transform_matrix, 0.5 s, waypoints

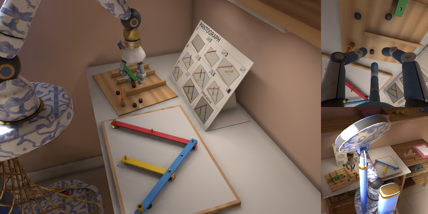R 490 124 107, 0 3 -100, 99 -11 0, 37, tips 0 -26 146, 23 14 146, -23 13 147. Base. Camera 304 -838 705, 23 76 -61, 95 -30 -2
matrix: 0.109 0.994 0.000 0.490 0.994 -0.109 0.029 0.124 0.029 -0.003 -1.000 0.107; gripper: 0.037; thumb: 0.000 -0.026 0.146; index: 0.023 0.014 0.146; middle: -0.023 0.013 0.147
base: 0.000 0.000 0.000

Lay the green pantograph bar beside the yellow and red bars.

matrix: -0.177 0.984 -0.002 0.503 0.984 0.177 0.006 0.306 0.006 -0.001 -1.000 0.077; thumb: 0.000 -0.027 0.147; index: 0.023 0.014 0.147
